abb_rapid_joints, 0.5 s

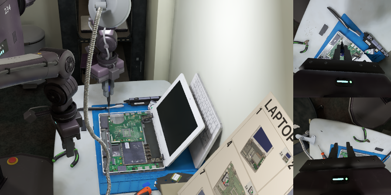R joints 115 43 -120 128 -69 7 -49, 366 -161 150, 0 0 -100, -64 77 0, 26. L joints 108 45 -119 122 -70 2 -50, 386 170 124, 0 0 -100, 57 82 0, 11. Torso joints 560. Base. Camera 718 -893 916, -14 79 -59, 98 21 4
T_ROB_R: MoveAbsJ [115.0,42.7,-120.2,127.7,-69.2,6.7,-48.6], vmax, fine, tool0;
T_ROB_R: g_MoveTo 26.5;
T_ROB_L: MoveAbsJ [107.9,44.8,-118.8,122.2,-69.7,2.2,-49.9], vmax, fine, tool0;
T_ROB_L: g_MoveTo 10.5;
Set_torso [560.2];
Set_base [0.0,0.0,0.0];

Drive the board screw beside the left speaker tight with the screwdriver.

T_ROB_R: MoveAbsJ [115.1,42.7,-120.1,127.8,-69.3,6.9,-48.5], vmax, fine, tool0;
T_ROB_L: MoveAbsJ [105.8,45.3,-116.0,122.0,-71.6,1.5,17.1], vmax, fine, tool0;
T_ROB_L: g_MoveTo 0.0;
Set_torso [558.7];
Set_base [0.1,0.1,0.0];
